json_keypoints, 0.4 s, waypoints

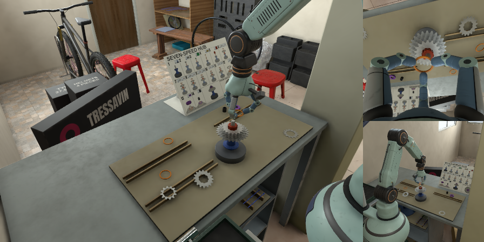R 426 -8 1016, 0 -1 -100, 65 76 0, 34, tips 0 -25 132, 22 12 132, -21 12 132. Base. Camera -4 570 1490, 65 -50 -58, -63 -77 -4
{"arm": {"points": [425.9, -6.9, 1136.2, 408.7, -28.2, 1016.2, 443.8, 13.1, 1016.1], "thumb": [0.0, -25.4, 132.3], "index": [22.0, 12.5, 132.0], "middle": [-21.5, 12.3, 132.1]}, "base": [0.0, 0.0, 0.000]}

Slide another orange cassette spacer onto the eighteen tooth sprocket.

{"arm": {"points": [431.4, 3.3, 1098.1, 419.1, -11.5, 978.0, 444.6, 18.6, 978.1], "thumb": [0.0, -18.5, 128.3], "index": [12.0, 7.5, 126.0], "middle": [-11.5, 6.3, 126.1]}, "base": [0.1, 0.0, 0.000]}
